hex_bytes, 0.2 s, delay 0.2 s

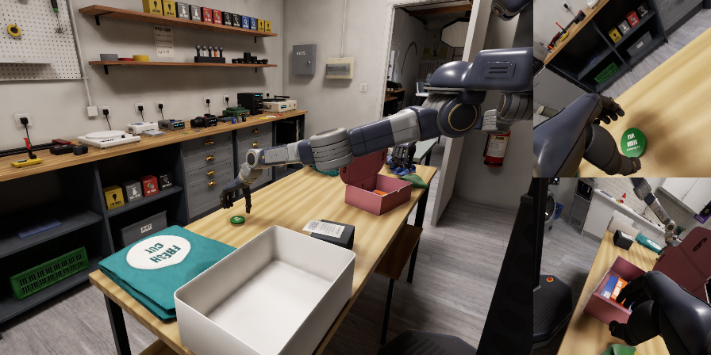R 620 398 1279, -5 96 -28, -74 -23 -63, 30, tips 15 24 125, 21 69 126, 4 69 126, -12 70 122, -28 72 109. L -107 472 1017, 0 100 0, 80 0 -60, 72, tips 15 -4 125, 21 -90 125, 4 -91 125, -13 -91 122, -28 -93 108. Base. Camera 1336, 0 33 94, 100 1 0

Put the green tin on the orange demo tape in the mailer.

800800800800800800AF98008008008008008008008008008008008008008008007E77FE8E4800800800414800800800800800800800800800800800800800800800800800800
